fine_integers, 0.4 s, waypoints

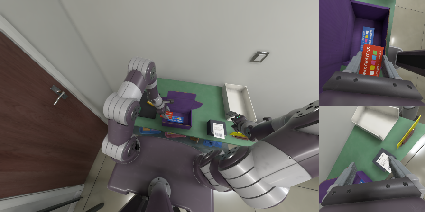R 355 -358 1128, 62 -12 -77, -59 -72 -36, 94. L 388 42 970, 1 -46 -89, -100 -3 1, 57. Base. Camera 8 15 1707, 51 12 -85, 23 -97 0
35542,-35841,112752,-26133,10982,-9986,9400,38792,4150,96957,19899,-19197,4756,5671,0,0,0

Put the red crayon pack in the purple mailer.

35519,-35898,112724,-26120,10966,-10001,9400,40827,-3345,94161,20296,-18747,4938,5414,-2,6,-1
